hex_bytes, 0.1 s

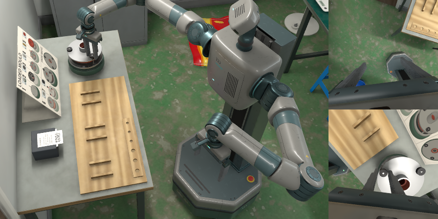R -334 1484 1513, 0 100 0, -86 0 51, 39. L 215 1314 758, 0 100 0, -60 0 80, 128. Base. Camera 1608, 3 79 61, 100 -3 0

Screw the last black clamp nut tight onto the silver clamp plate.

7F47FC7F58027FE590B2E800800800800800800000800800800
